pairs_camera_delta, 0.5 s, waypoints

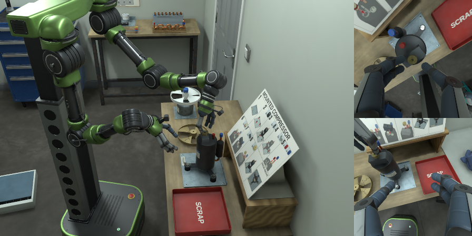R -13 103 1419, 70 61 36, -9 59 -80, 75, tips 0 -47 145, 12 46 147, -12 46 147. L 130 43 1519, 2 79 61, -63 48 -61, 34, tips 0 26 145, 12 -25 147, -12 -25 147. Base. Camera 2017, 1 -81 -59

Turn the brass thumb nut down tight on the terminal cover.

R: position x=+0 y=+0 z=+0 grip=+1 thumb thumb_x=+0 thumb_y=+1 thumb_z=+0 index index_x=+0 index_y=+0 index_z=+0 middle middle_x=+0 middle_y=+0 middle_z=+0 | L: position x=+1 y=+8 z=+6 rotation rx=-0.2 ry=-29.0 rz=-20.8 grip=+1 thumb thumb_x=+0 thumb_y=+0 thumb_z=+0 index index_x=+0 index_y=-1 index_z=+0 middle middle_x=+0 middle_y=+0 middle_z=+0 | base forward=+0 left=+0 turn_left=+0.0
